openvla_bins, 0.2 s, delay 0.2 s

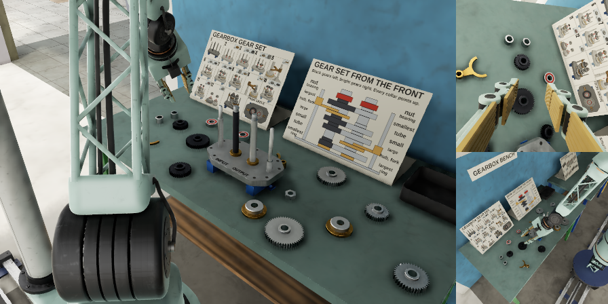R -160 -199 1340, 8 35 93, 86 -50 11, 50. Camera 798, 0 -83 -55

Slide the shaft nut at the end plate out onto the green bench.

138 144 115 140 156 123 72
